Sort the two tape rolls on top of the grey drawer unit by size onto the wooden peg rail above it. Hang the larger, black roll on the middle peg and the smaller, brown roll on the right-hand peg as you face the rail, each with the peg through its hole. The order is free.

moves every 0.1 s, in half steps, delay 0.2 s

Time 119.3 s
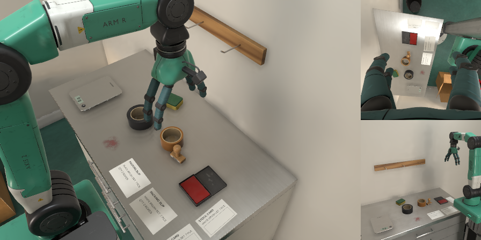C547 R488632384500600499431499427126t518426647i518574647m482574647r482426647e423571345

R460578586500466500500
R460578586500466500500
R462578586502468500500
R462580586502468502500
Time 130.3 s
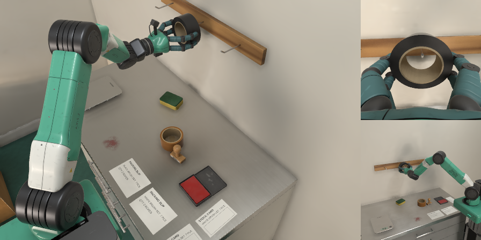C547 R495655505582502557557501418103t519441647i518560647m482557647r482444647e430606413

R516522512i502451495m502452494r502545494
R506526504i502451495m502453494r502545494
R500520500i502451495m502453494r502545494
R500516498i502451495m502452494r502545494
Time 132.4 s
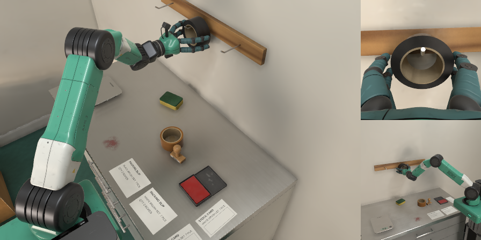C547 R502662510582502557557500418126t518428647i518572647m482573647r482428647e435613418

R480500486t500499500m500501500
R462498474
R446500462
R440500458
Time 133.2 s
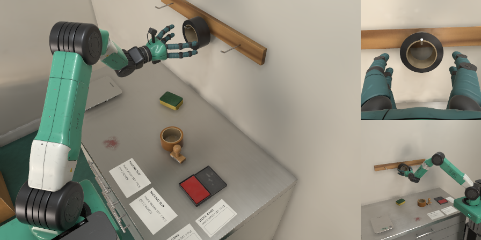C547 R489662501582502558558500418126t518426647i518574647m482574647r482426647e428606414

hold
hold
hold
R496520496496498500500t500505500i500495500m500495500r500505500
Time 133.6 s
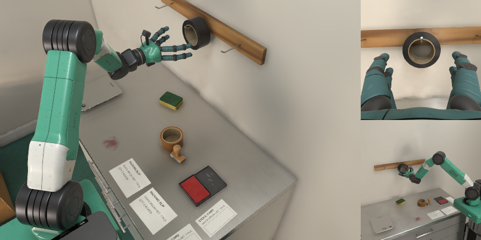C547 R486662499582502557557501418126t518426647i518574647m482574647r482426647e426604413

R492538490492496502500
R490554482484488506500t500505500m500495500
R490558474478480510500t500503500i500497500m500496500r500503500
R492558468472474512500t500501501i500497501m500496501r500503501
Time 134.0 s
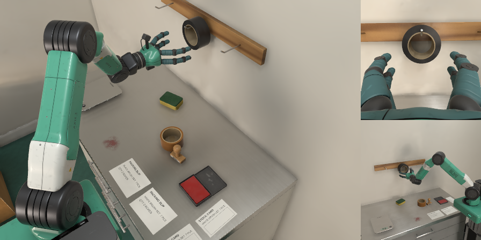C547 R485667498581505559559498419122t518430647i518569647m482569647r482431647e426605413

R492558466468474514500t500511502i500482503m500482503r500519503
R492554466468476516500t500502501i500496501m500495501r500505501
R492552464466478516500t500512502i500483502m500482502r500518502
R494550462466478516500t500496498i500509497m500509497r500492497
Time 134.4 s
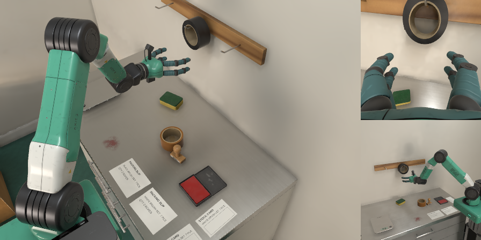C547 R482679492569524569572489432105t518438648i518559649m482558649r482441649e429601409

R494550462466478516500t500495498i500509497m500510498r500491497
R494548462466478516500r500488497
R494546464466478516500
R496546464466480516500m500502499
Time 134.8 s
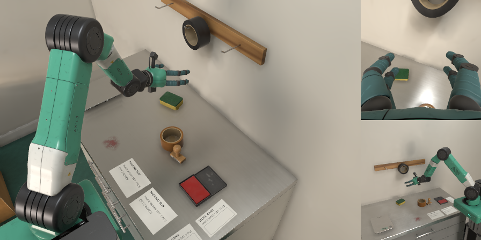C547 R481690484554546570583483447112t518435647i518563647m482563648r482437647e433597403

R496548462464482516500
R496546464464482516500
R494544464462482514500
R496546464462482514500
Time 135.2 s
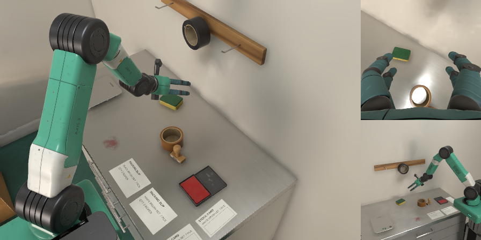C547 R479700477539567563591482463116t518434647i518566647m482566647r482434647e438595399

R496546464464482514500
R496544468468484514500
R496538472470486512500
R498538472470486512500
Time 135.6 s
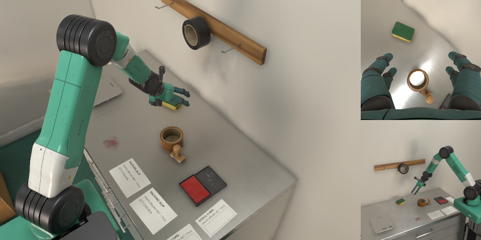C547 R478709469525584548596483479116t518434647i518566647m482566646r482434647e442596399

R498542470468484514500
R498548470468482516500
R498550470466482516500
R496550472464484512500
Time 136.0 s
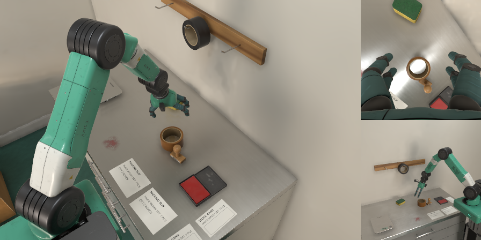C547 R477718463513594531599489493116t518434647i518566647m482566646r482434647e446599401

R496552474464484510500
R496550476468486508500
R498546480478490504500
R498534484488494502500
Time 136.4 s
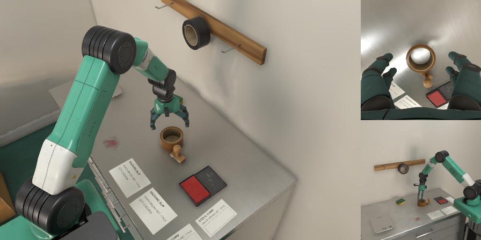C547 R476728457502600508600497506116t518434647i518566647m482566646r482434647e450608407

R498518492
R500506498498500500500
hold
hold
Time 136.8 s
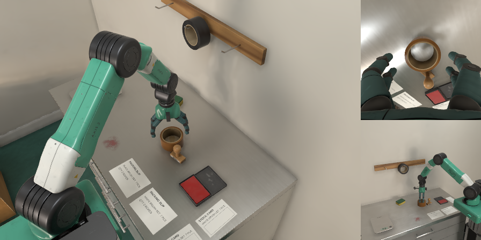C547 R476734454500600500600500510116t518434647i518566647m482566646r482434647e452613411

R502508498
R504520496
R504536496
R504546498t500505500i500496500m500495500r500504500
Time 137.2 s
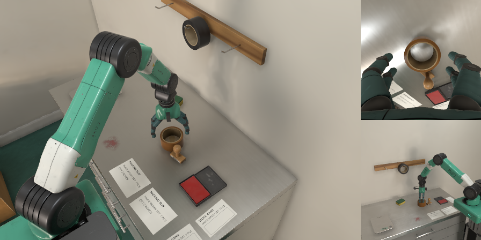C547 R476735454501600500600499510116t518434647i518566647m482566646r482434647e452614411

R502546500t500509501i500488502m500488502r500512502
R500542500502502500500t500504500i500497500m500497500r500503500
R500530500t500508501i500487502m500487502r500513502
R500518500t500498499i500503499m500503499r500497499
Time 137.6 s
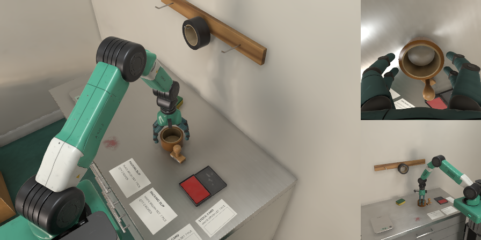C547 R476743453500600500600500509103t518440647i518559648m482559647r482441647e454619414

R500508500t500504501i500491501m500491501r500509501
Rt500496499i500507499m500507499r500493499
hold
hold
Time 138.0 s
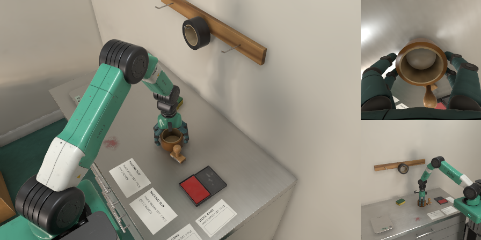C547 R476747453500600500600500509096t518442648i518554648m482554648r482446648e455622415

Rt500507500i500498499m500498499r500502499
Ri500497499m500497499r500503499
Rt500507500i500497500m500496500r500503500
Rt500502500i500496500m500495500r500504500
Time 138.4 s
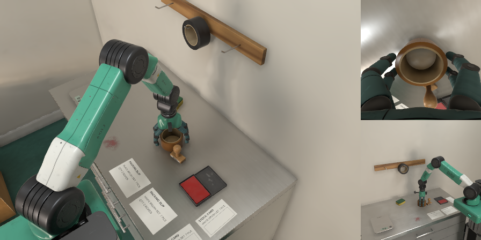C547 R476747453500600500600500509099t518443647i518559647m482559647r482441647e455622415

Rt500499500i500495500m500495500r500505500
Rt500499500m500495500
Rt500501500i500496500m500495500r500504500
Rt500503500i500495500m500495500r500505500
Rt500503500i500499500m500495500r500505500
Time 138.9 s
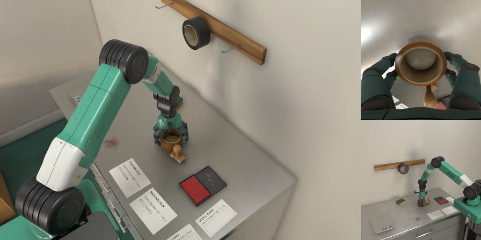C547 R476747453500600500600500509090t518447647i518553647m482551647r482448647e455622415

Rt500499500i500501500m500499500r500505500
Rt500510500i500484500m500484500r500515500
Rt500523498i500465496m500467495r500532496
Rt500532495i500453490m500454489r500546489
Rr500545490
R500490500t500531496i500455491
R500476500
R500454500
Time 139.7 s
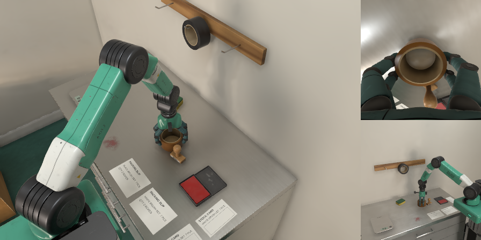C547 R476747453500600500600500509084t519450646i518550647m482547646r482452646e455622415

R500430500
R500426500
R500442500
R500466500
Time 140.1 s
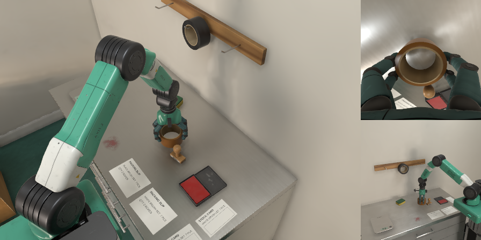C547 R476739453501600501600499509084t519450646i518550647m482547646r482452646e453617412

hold
hold
hold
R502480500502502500500
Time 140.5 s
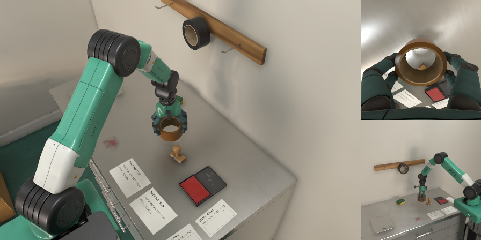C547 R476731453500600501600499509084t519450646i518550647m482547646r482452646e452611409

R502462498508504498500
R506444496520510494500
R508442492528514490500
R512438494534518486500
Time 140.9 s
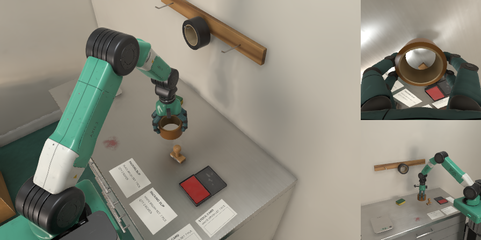C547 R477727453501600503600499507084t519450646i518550647m482547646r482452646e451609407

R512440494534520486500
R514440494534520484500
R518440494532520484500
R520442494532520482500
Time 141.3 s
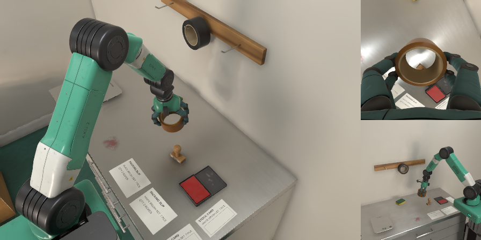C547 R479715453511597523599490495084t519450646i518550647m482547646r482452646e447597397

R522442494534520482500
R522444494534520484500
R524444494534520484500
R526446494534518484500
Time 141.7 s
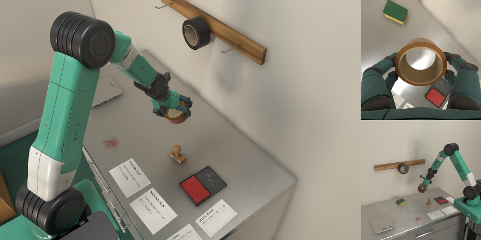C547 R483703452526587542596482478084t519450646i518550647m482547646r482452646e443588388

R526448496534518484500
R526448496534520484500
R526448498534520484500
R526448498532520482500t499530496i501455490m501456489r501544490
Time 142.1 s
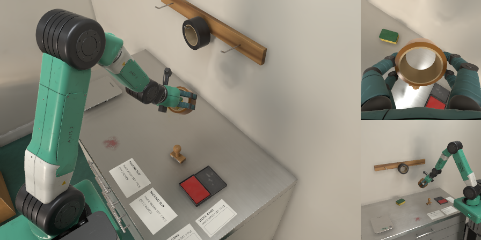C547 R489692452541572557590479461084t519450646i518550647m482547646r482452646e440584381

R528450500532520482500i501455490m501456489r501544490
R528450500534520482500i501455491m501456490r501544490
R528450500534520484500i501455491m501456490r501544490
R528450502534520484500i501455490m501456489r501544490
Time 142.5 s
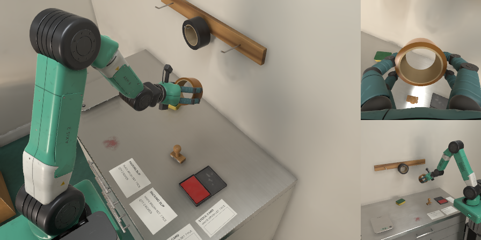C547 R494681451557552564581480444084t519450646i518550647m482547646r482452646e439583380

R528450504534520482500i501455490m501456489r501544490
R528452504534520482500i501455490m501456489r501544490
R530452506534518482500i501455491m501456490r501544490
R530452508534516484500i502455491m501456490r502544490
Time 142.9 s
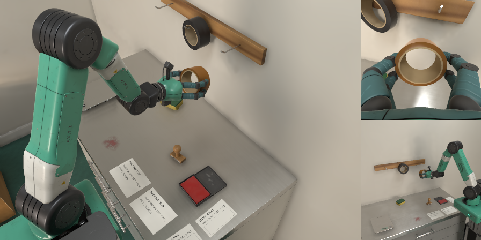C547 R500670452570530565570487430084t519450646i518550647m482547646r482452646e439584383

R528452510532514484500i502455490m502456489r502544490
R524456510522512488500i502455490m502456489r502544490
R518462510512508494500i502455490m502456489r502544490
R512476506506504498500i502455491m502456490r502544490
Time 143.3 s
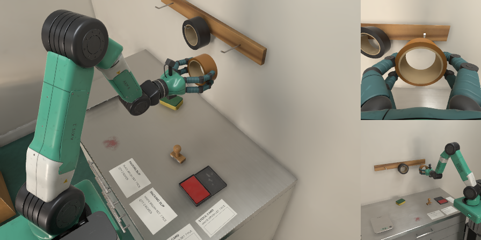C547 R507660453580507560560497420084t519450646i518550647m482547646r482452646e441587387

R504490502502500498500i502455491m502456490r502544490
Ri502455490m502456489r502544490
Ri502455490m502456489r502544490
Ri502455490m502456489r502544490
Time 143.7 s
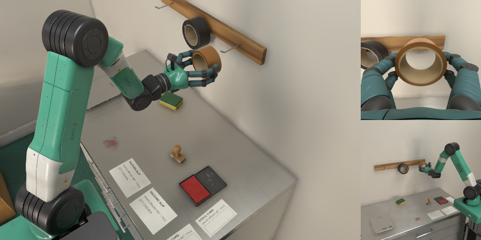C547 R509655454582501558558500418084t519450646i518550647m482547647r482452646e441587388

R506500502i502455491m502456490r502544490
R516500510i502455491m502456490r502544490
R530502520i502455490m502456489r502544490
R546502532502502502500i502455490m502456489r502544490
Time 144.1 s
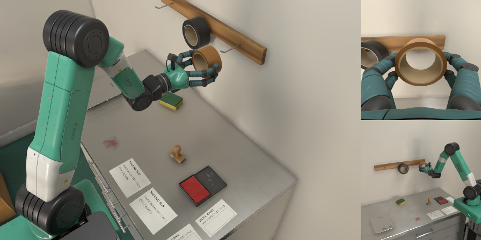C547 R510655455582501558558499418084t519450646i518550647m482547647r482452646e441588388

R558500540i502455490m502456489r502544490
R564500546i502455490m502456489r502544490
R562502542i502455490m502456489r502544490
R554502538i502455490m502456489r502544490
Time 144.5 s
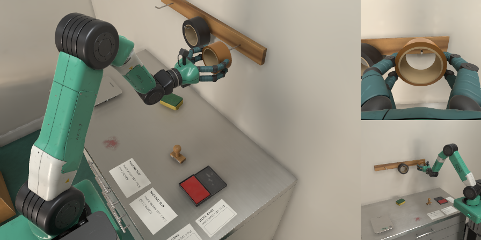C547 R520655461582501557557501418084t519450646i518550647m482547646r482452646e445591390

R542508528i502455490m502456489r502544490
R526518520i502455490m502456489r502544490
R514524510i502455490m502456489r502544490
R504524504i502455490m502456489r502544490
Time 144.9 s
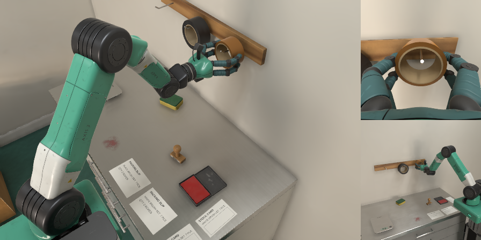C547 R530656468582501557557500418084t519450646i518550647m482547646r482452646e451596394

R500520500i502455490m502456489r502544490
R500514500i502455490m502456489r502544490
R500508500i502455490m502456489r502544490
Ri502455490m502456489r502544490
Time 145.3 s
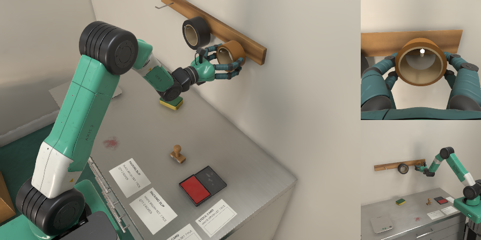C547 R531661469582501557557501418084t519450646i518550647m482547646r482452646e453599397

Ri502455490m502456489r502544490
Ri502455490m502456489r502544490
Ri502455490m502456489r502544490
Rt499523498i502465495m502466494r502534494
Rt500508500i501488500m501488500r501512500
Rt500499500i500501500m500501500r500499500
Rt500497500i500503500m500503500r500497500
Rt500495500i500504500m500504500r500495500
Rt500487500i500513500m500514500r500486500
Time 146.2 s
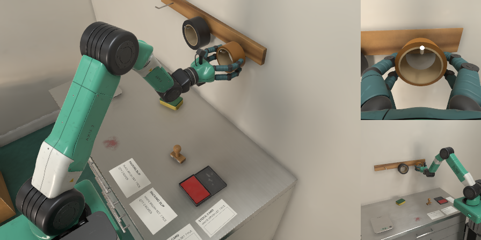C547 R531662469582501557557501418087t519449646i518552646m482549647r482451647e454600397

Rt500490500i500511500r500488500
Rt500495500i500505500m500508500r500493500
Rt499501500
hold
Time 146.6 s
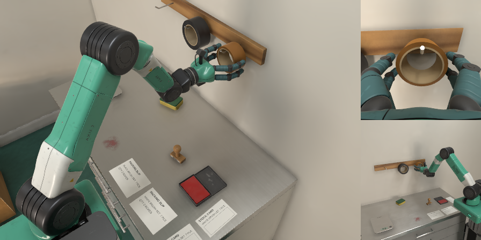C547 R531662469582501557557501418109t519437647i518563647m482561647r482439647e454600397

R498500498t500497500i500503500m500503500r500496500
R488500490t500490501i500511500m500511500r500488500
R472500480i500511500
R446500464t500493500
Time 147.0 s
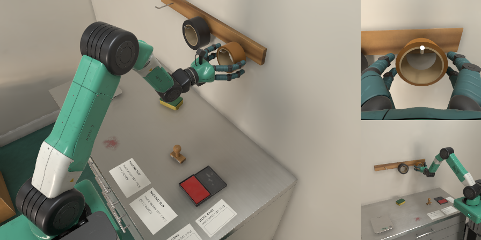C547 R531662469582501557557500418110t518437647i518563647m482563647r482437647e453600397

R426500450t500497499r500499500
R418500444
R424498446
R442500458
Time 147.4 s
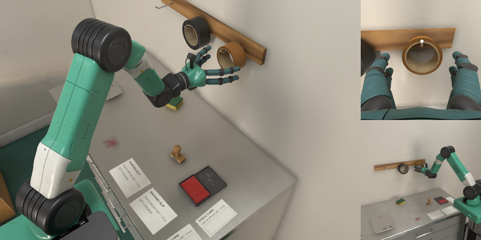C547 R521662463582501557557500418126t518426647i518574647m482574647r482426647e449596395

R462500472
R482500488
hold
hold
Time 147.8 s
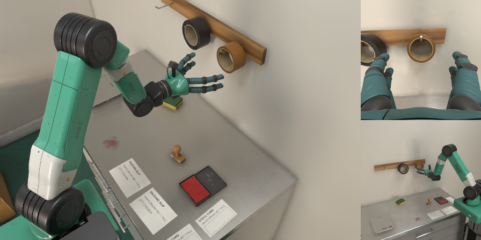C547 R509662454582501557557501418126t518426646i518574647m482574647r482426647e443591392

hold
hold
hold
hold
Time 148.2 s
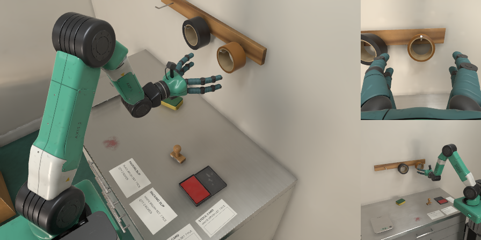C547 R508662453582501557557501418126t518426646i518574647m482574647r482426647e443591392

hold
hold
hold
hold
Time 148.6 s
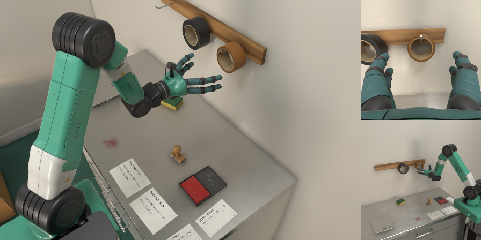C547 R508662454582501557557501418126t518426646i518574647m482574647r482426647e443591392

done
